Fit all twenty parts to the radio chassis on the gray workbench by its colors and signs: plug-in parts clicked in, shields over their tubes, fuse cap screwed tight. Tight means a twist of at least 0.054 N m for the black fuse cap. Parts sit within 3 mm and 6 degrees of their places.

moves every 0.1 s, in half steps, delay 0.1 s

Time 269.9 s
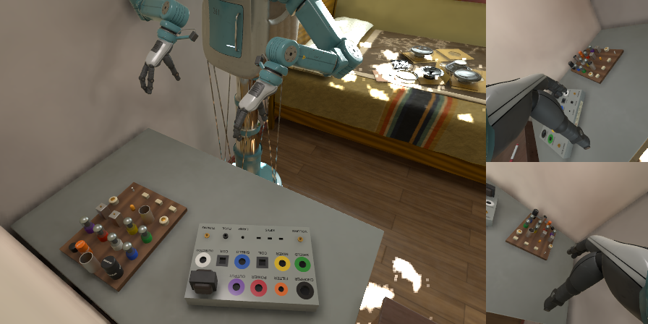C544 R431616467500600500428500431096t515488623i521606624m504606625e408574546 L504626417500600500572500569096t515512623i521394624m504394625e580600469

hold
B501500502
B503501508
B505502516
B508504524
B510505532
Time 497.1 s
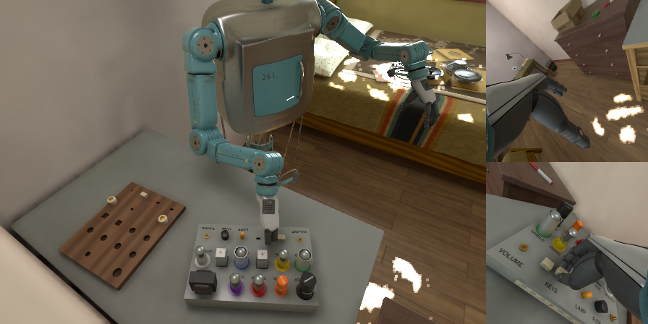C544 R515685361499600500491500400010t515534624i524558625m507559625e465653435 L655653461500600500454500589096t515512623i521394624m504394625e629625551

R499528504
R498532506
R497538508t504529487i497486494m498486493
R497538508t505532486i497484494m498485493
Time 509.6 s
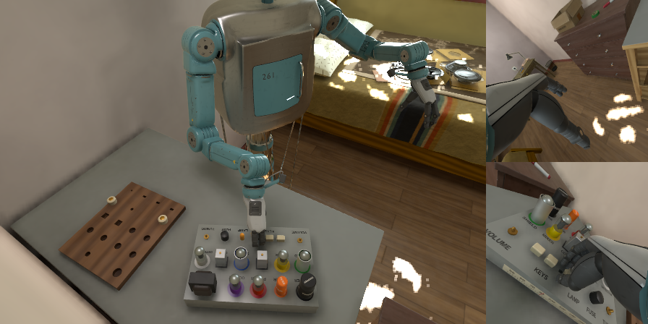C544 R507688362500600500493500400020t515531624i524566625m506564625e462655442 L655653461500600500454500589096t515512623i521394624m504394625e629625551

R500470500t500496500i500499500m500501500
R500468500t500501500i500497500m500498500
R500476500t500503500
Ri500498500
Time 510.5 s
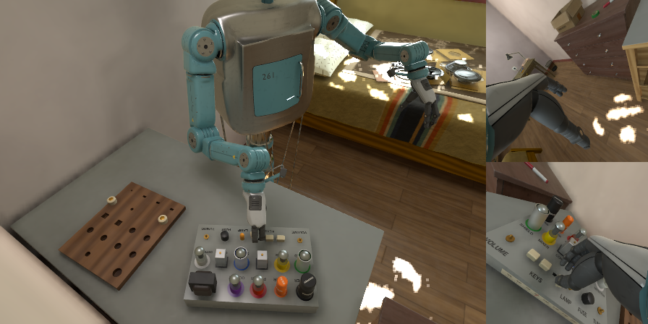C544 R507682362500600500493500400019t515530625i524564626m506564626e463654440 L655653461500600500454500589096t515512623i521394624m504394625e629625551

R501502498t500506499i500493499m500494499
Rt500506499i500493499m500494499
R500502500t500505500i500494500m500494500
R500506500i500496500m500495500
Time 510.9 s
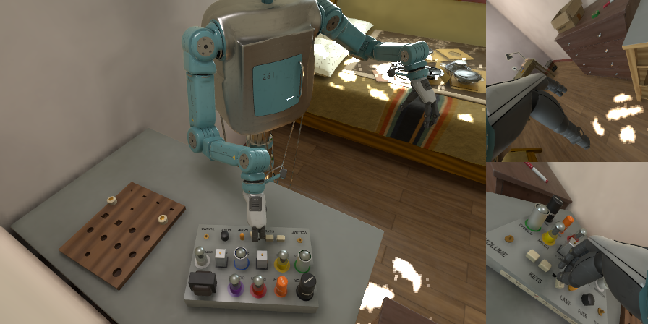C544 R507682362500600500493500400004t516537624i524555625m506556625e463654439 L655653461500600500454500589096t515512623i521394624m504394625e629625551

R499512502t500504500i500496500m500495500
R500522503t500502500i500499500m500499500
R500528503t500510496i499495498m500496497
R498532506t502523490i497488495m499490495
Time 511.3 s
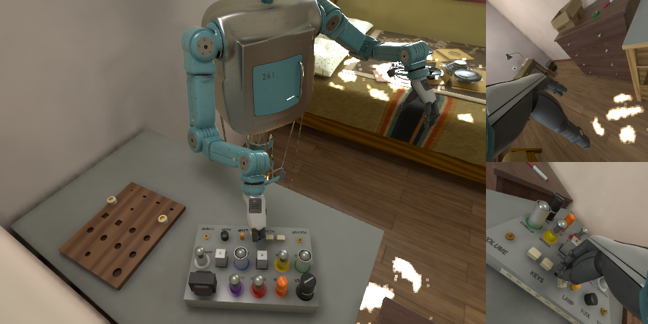C544 R507684361500600500493500400000t516540625i524552626m506550624e462655440 L655653461500600500454500589096t515512623i521394624m504394625e629625551

R498536509t504533482i495483492m499486493
R497532508t504534481i494483492m499488495
R498526506t504530482m500495499
Rt505523485i494485492m500501503
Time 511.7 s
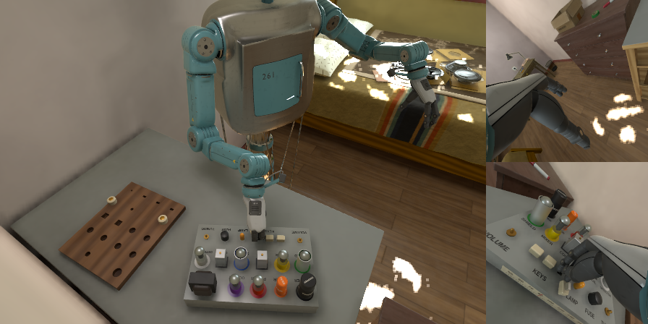C544 R507687362500600500493500400000t515554619i524547624m505536614e462655441 L655654462500600500454500589096t515512623i521394624m504394625e629625551

R498518506t505522486i495488493
Ri495488494
R499504504t505521487
R500480500i496486493
R500470497t505518489i497487494m500502503
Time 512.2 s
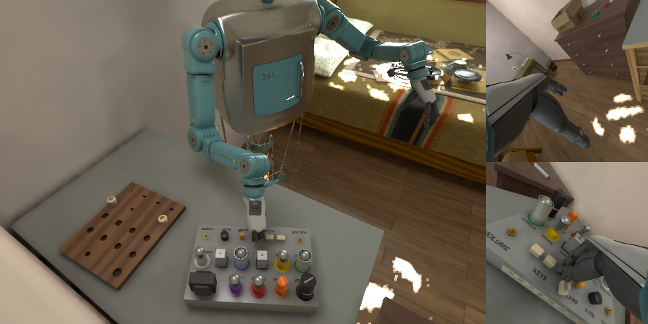C544 R507687362500600500493500400000t514555619i522547624m505537615e462655441 L655654462500600500454500589096t515512623i521394624m504394625e629625551

R501476496t503511493i499491496m500503502
Rt502504497i499495498m500506503
Rt501497501i500499500m500509505
R500500500t499489504i500503502m500512506
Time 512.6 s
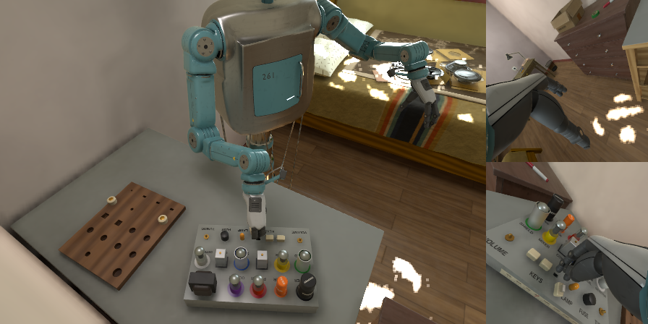C544 R507683362500600500493501400000t516555619i525546624m505539617e463654440 L655653461500600500454500589096t515512623i521394624m504394625e629625551

Rt499489504i500503501
hold
R500496500t498491502i500501500m499510505
R500478500t498491502i501501500
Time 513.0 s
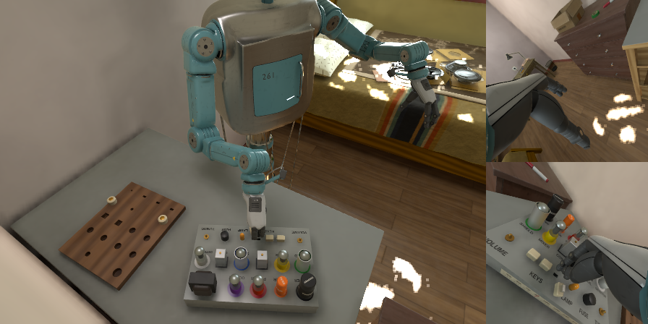C544 R507683362500600500493500400000t516552620i526549625m505542618e463654440 L655653461500600500454500589096t515512623i521394624m504394625e629625551

R500458500
R500446500t498491502m499511506
R500446500i502503501
R500464500t497491503m498511507
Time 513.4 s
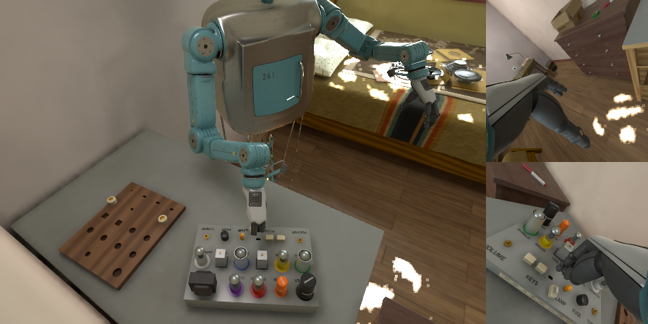C544 R507675362500600500493500400000t515551619i526548625m505541618e464654438 L655653461500600500454500589096t515512623i521394624m504394625e629625551

Rt497491503
hold
Rt496491502i502503501
hold
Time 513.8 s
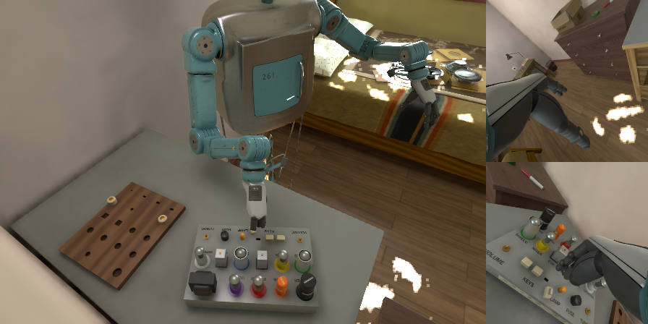C544 R507671362500600500493500400000t516551618i527549625m505542618e465653436 L655653461500600500454500589096t515512623i521394624m504394625e629625551

Ri503507502m497508504
Rt495479505i503515503m497504499
Rt495466506i498535503m498494482
Rt496452502i494542499m501493465
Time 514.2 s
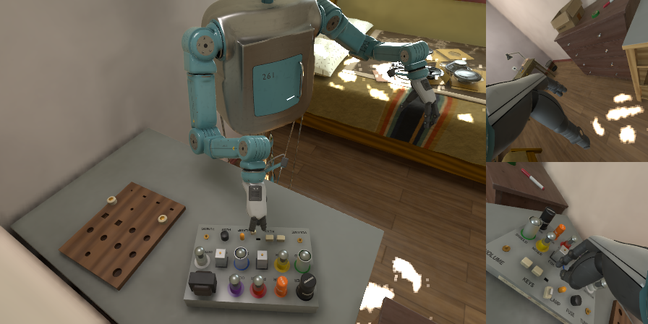C544 R507671362500600500493500400001t513538621i530559628m503548620e465653436 L655653461500600500454500589096t515512623i521394624m504394625e629625551

Rt500458499i489539495m499500459
Rt502473497i491523495m499505473
Rt503487498i494512497m501504488
Ri496504499m501501497
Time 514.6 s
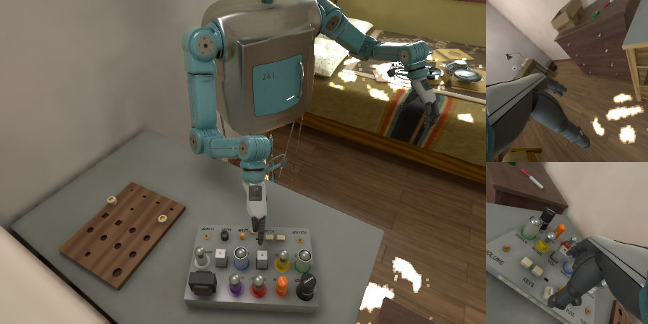C544 R507671362500600500493500400068t512492622i520604625m503545576e465653436 L655653461500600500454500589096t515512623i521394624m504394625e629625551

Rm502499498
Rt501499501
R497496500497506498500t501512502i499496501
R491484506492516491500t501518502i499491502m501499500e494506511
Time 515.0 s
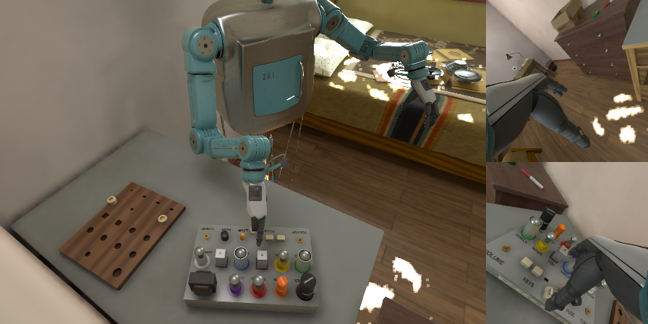C544 R507671362500600500493500400072t513488623i517605624m505545574e465653436 L655653461500600500454500589096t515512623i521394624m504394625e629625551

R486478512487526485500t501515501i499488502e487508520
R482484517481538478500t501512500i499486500m501499500e476510532
R483494519478544473500t501511500i499490500e474512543
R483502522476546472500t500511500i499491499e476514547
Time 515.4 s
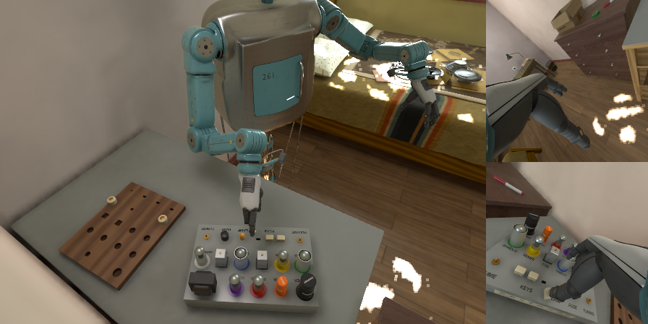C544 R504667364512599488470492405044t515507624i516590626m506544574e462655440 L655653461500600500454500589096t515512623i521394624m504394625e629625551

R485506523476546472500t500510500i500489500e482512549
R487508523479548471500t500509500i500489500e486508545
R490510523477548470500t500509500i500488500e485504536
R492514524476548472500t500508500i500488500e487504530
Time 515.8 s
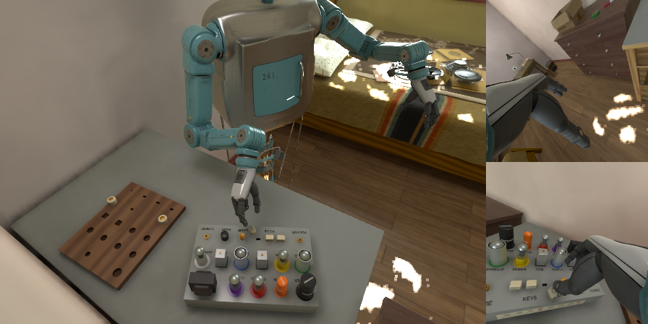C544 R502668368524591465438487423026t515519624i515577626m506543574e458657450 L655653461500600500454500589096t515512623i521394624m504394625e629625551

R495518526478546473500t501504499i501492499e494504528
R498522526479546471500t500499500i500498500e499504522
R501528526477548470500t500502500i500498500e507504518
R502540527476548472500t501512497i501487497m500500499e512504517
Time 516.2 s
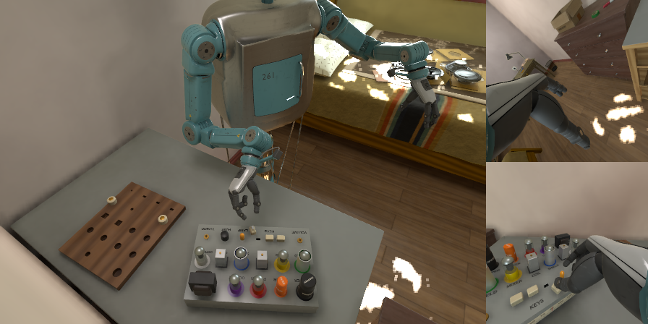C544 R501672372525578443414491450017t515524624i516569625m506543574e456658456 L655654461500600500454500589096t515512623i521394624m504394625e629625551

R505546524480540477500t500501500i500499500m500500501e520504523
R503542515487526485500t500503499i500496499m500500501e518504519
R502532507494512491500t499496501i499505501
R499518502t500498501
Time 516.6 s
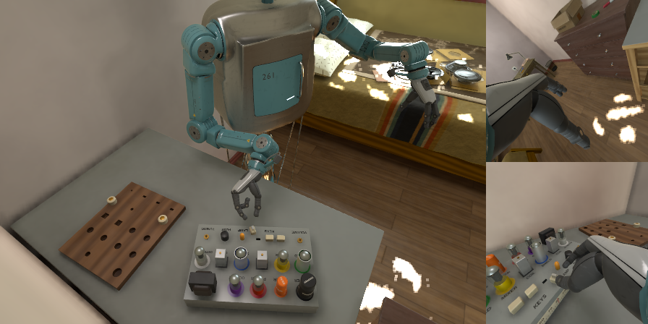C544 R501680376519566428404499474010t515529623i516564625m506543574e459659460 L655654461500600500454500589096t515512623i521394624m504394625e629625551

R500508500
hold
hold
hold
hold
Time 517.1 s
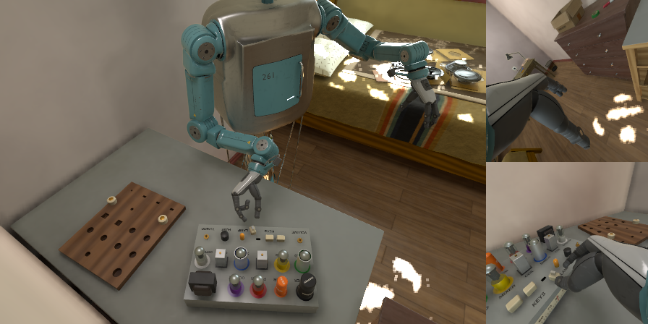C544 R501681376520566428403500474013t515527624i516566625m506543575e460659461 L655653461500600500454500589096t515512623i521394624m504394625e629625551

hold
R501512488
R501522478499498502500
R505526474
R505522476
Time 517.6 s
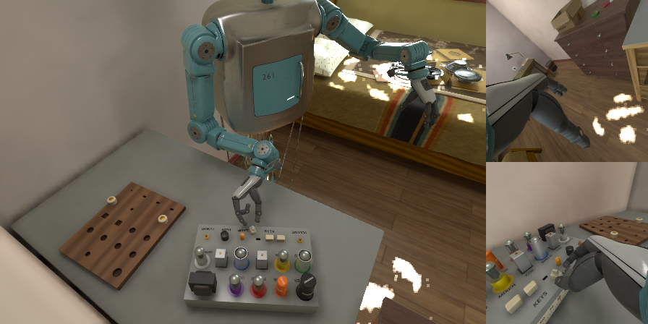C544 R501684373520566428404500473013t515527624i516566625m506543575e460659460 L655653461500600500454500589096t515512623i521394624m504394625e629625551

R506516482
R503510487
R500506493
hold
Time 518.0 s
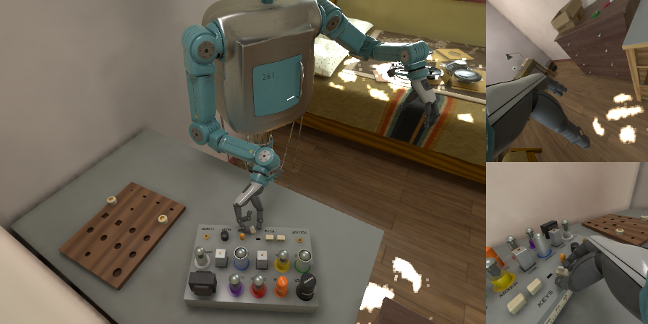C544 R502688369520566427404499473013t515527624i516566625m506543575e462659457 L655653461500600500454500589096t515512623i521394624m504394625e629625551

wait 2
Rt500506500i500497500
hold
Ri500497500
Rt500505500i500497500
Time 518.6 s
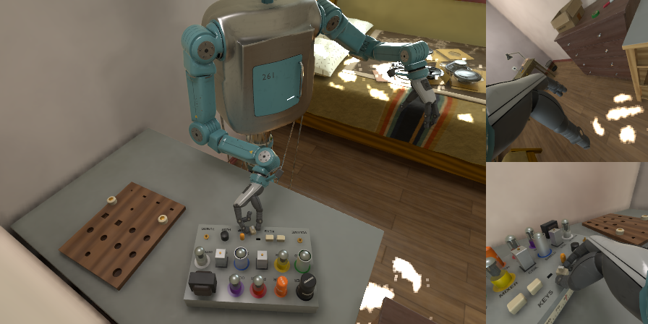C544 R502688369520566427404500473008t515531624i516564625m506543575e462659457 L655653461500600500454500589096t515512623i521394624m504394625e629625551

Rt500504500i500497500
Rt500504500i500496500
Rt500502499i500498499
Rt500506498i500495498m500500498
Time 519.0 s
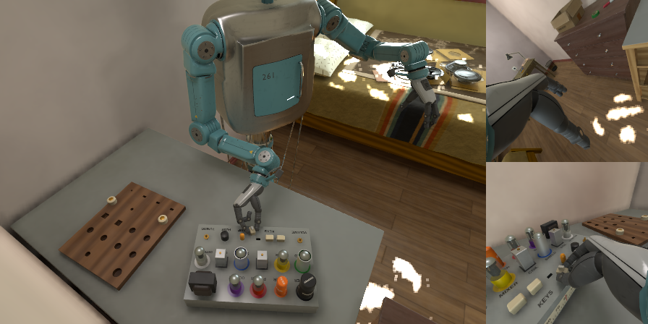C544 R502688369520566427404500473004t515534625i516562626m506543575e462659457 L655653461500600500454500589096t515512623i521394624m504394625e629625551

Rt500510496i501491497m500500497
Rt501510497m500500497
R502490501502500501500m500500497e494498491
R502470501503498502500i501491497m500500497e487496477
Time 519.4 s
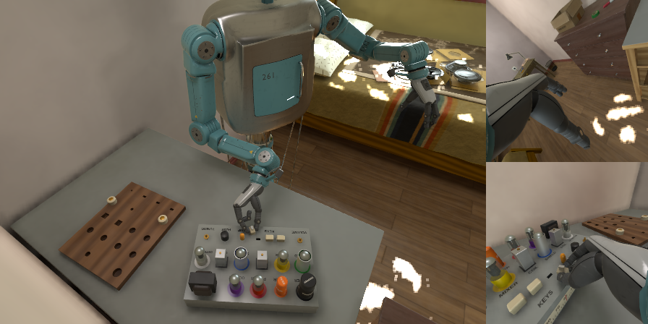C544 R502688369520566428404500473002t515535624i515562625m506543572e462659457 L655653461500600500454500589096t515512623i521394624m504394625e629625551

R502462507513494510500m500500497e486494472
R505468516527486523500m500500497e493494472
R507480523537478534500
R506490525540476536500m500500497
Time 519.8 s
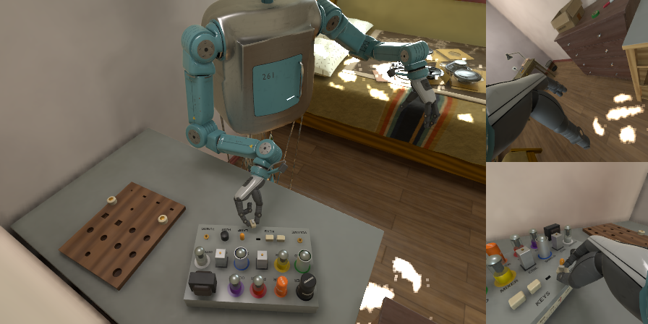C544 R503681372516577439406493466002t515535624i515561625m506544568e460657452 L655653461500600500454500589096t515512623i521394624m504394625e629625551

R505498524540476536500
R503502522540476536500m500500497
R501506521540476536500
R499506522542476534500m500501497
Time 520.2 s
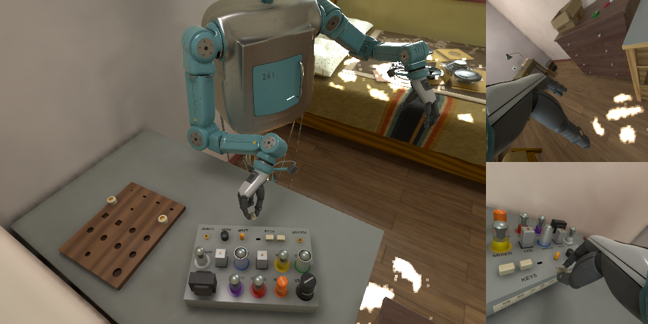C544 R503682379500595469419482444002t515535624i515561625m506544565e463656446 L655654461500600500454500589096t515512623i521394624m504394625e629625551

R499508522542476534500e528498489
R497510520540478536500e543504513
R495512519540478536500e552506524
R493516520540476536500e547504524
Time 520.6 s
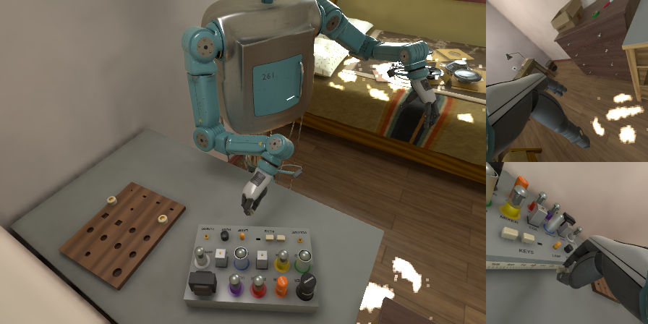C544 R502684384481598493433482428003t515535624i515561625m506545563e468656445 L655653461500600500454500589096t515512623i521394624m504394625e629625551

R490520520540476536500e538502519
R487524520540476536500e532500511
R485534519540476536500e522498504
R485548519539476535500
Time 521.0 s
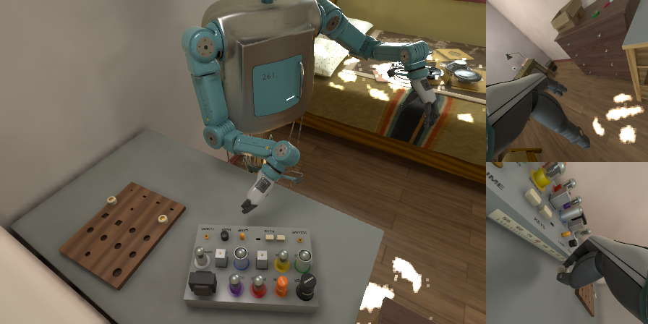C544 R498688389455588516450491414003t515535624i515561625m506545563e476657449 L655654461500600500454500589096t515512623i521394624m504394625e629625551

R487550513529482527500
R492544507516490515500
R498530503506496505500
hold
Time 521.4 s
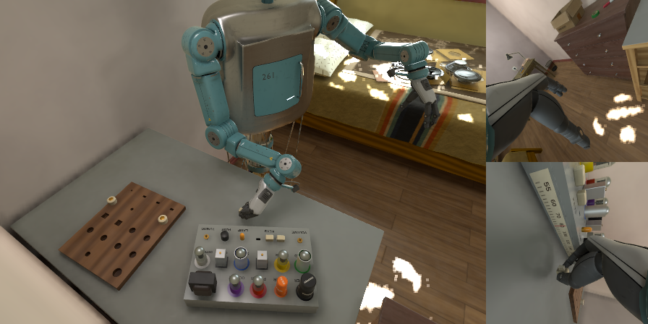C544 R496697392439575525461499408003t515535624i515561625m506545563e478656448 L655653461500600500454500589096t515512623i521394624m504394625e629625551

R500504500
R500502500
hold
hold
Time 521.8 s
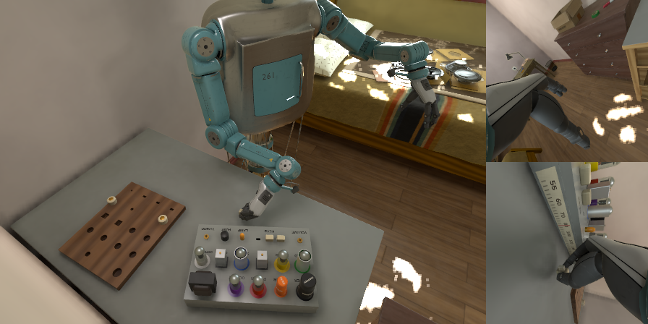C544 R496698392439575525461500408003t515535624i515561625m506545563e478656448 L655654461500600500454500589096t515512623i521394624m504394625e629625551

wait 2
R500502500
R500508500
R500512500
R500512500
R500510500
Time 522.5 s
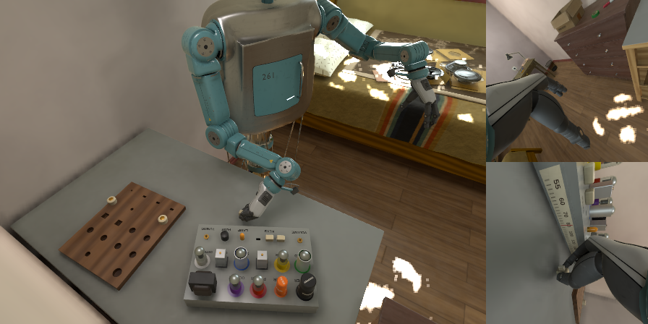C544 R496700392439575525461500408003t515535624i515561625m506545563e478656449 L655654461500600500454500589096t515512623i521394624m504394625e629625551

R500512500
hold
R500498500
hold
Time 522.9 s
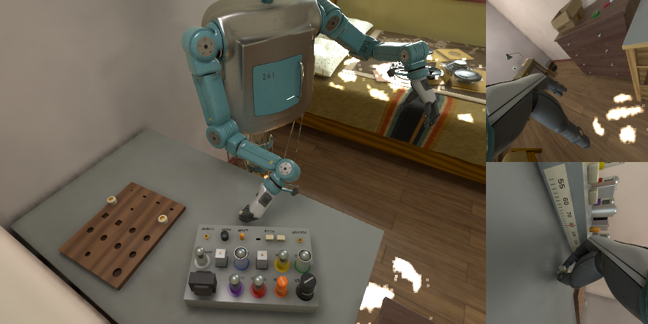C544 R496701392439575525461500408003t515535624i515561625m506545563e479656449 L655654462500600500454500589096t515512623i521394624m504394625e629625551

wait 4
Rt500507498i501493498
Rt500502499i500498499
Rt500499500i500501500
Rt500499500i500501500
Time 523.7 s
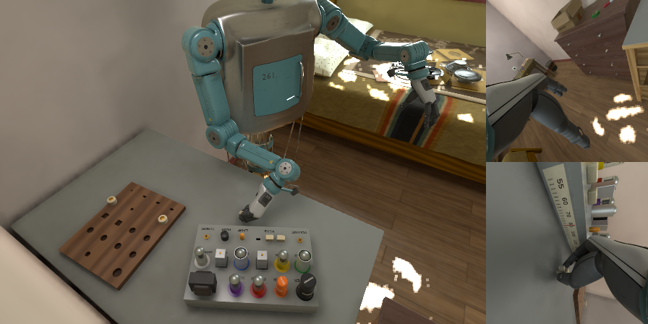C544 R496701392439575525461500408004t515534624i515562625m506545563e479656449 L655653461500600500454500589096t515512623i521394624m504394625e629625551

Rt500498500i500502500
Rt500498500i500502500
Rt500493500i500506500m500500502
Rt500493500
Ri500503500m500498507
Rm500498508
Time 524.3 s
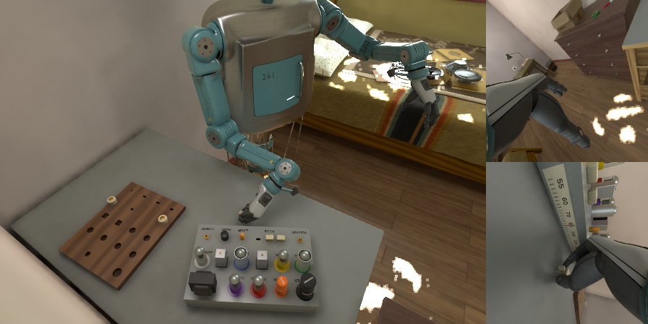C544 R496701392439575525461500408013t515528624i515568625m506545564e479656449 L655653461500600500454500589096t515512623i521394624m504394625e629625551

R500500500500500497500t501498500m500499507
R499498502495500486500m500501505
R496496502489500474500t500499500m500500502
R493494502484500465500m500501502
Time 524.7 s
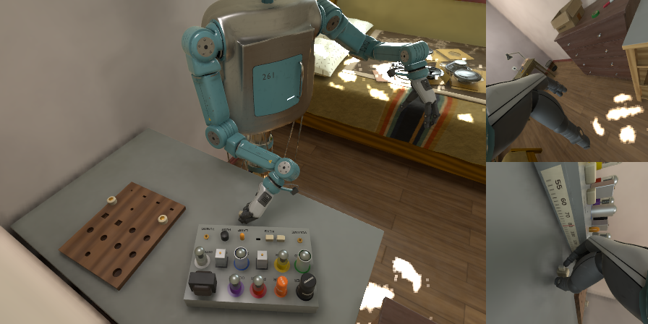C544 R496701392442578525461500408016t515525624i515569625m506543572e477657450 L655654461500600500454500589096t515512623i521394624m504394625e629625551

R490492503482500458500
R491494506479502451500
R489494504477502447500e425504549
R489496504477500445500e401494538
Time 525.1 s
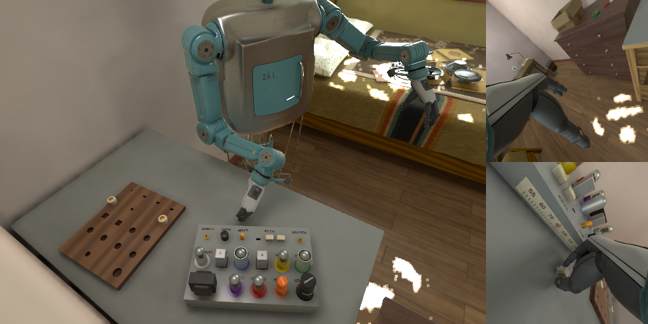C544 R495700392468594514461500408016t515525624i515569625m506544574e467659459 L655654461500600500454500589096t515512623i521394624m504394625e629625551

R488498506474500442500e396486544
R488500506475500441500
R488502506475500441500
R489502504474502442500
